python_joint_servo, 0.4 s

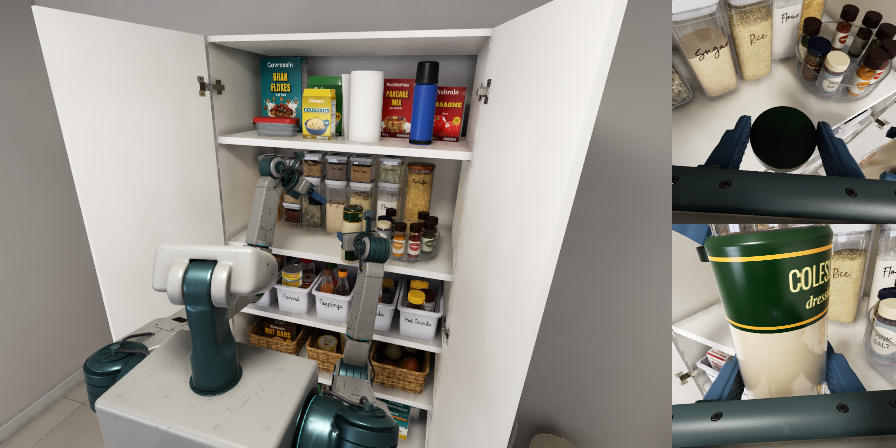R joints 56 -14 107 -160 88 -12, 715 -51 1476, 82 54 -18, 55 -84 -1, 63. L joints 86 -5 70 -157 104 -13, 793 93 1564, 66 -45 -59, -57 -82 0, 62. Torso joints 885. Camera -310 -303 1903, 90 26 -35, 29 -96 2
right.servo_j([0.977, -0.239, 1.872, -2.793, 1.529, -0.217])
right.gripper.move(0.063)
left.servo_j([1.493, -0.094, 1.215, -2.732, 1.816, -0.225])
left.gripper.move(0.062)
torso.move(0.885)

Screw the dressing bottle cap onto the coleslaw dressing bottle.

right.servo_j([0.979, -0.238, 1.874, -2.792, 1.531, -0.215])
right.gripper.move(0.053)
left.servo_j([1.607, -0.201, 1.186, -2.704, 1.892, -0.179])
left.gripper.move(0.052)
